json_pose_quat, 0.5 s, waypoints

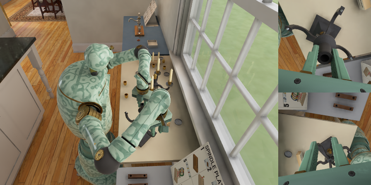R 411 -340 338, 0 0 -100, -92 -38 0, 28. L 362 -102 258, 0 0 -100, 88 -48 0, 25. Base. Camera 308 -816 1023, 4 74 -68, 100 -5 0
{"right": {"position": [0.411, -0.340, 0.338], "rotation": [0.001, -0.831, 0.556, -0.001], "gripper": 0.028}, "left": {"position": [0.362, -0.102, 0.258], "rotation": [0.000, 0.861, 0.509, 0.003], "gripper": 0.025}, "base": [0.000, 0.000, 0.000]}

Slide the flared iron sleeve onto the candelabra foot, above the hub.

{"left": {"position": [0.346, -0.129, 0.240], "rotation": [-0.001, 0.861, 0.509, -0.002], "gripper": 0.014}}
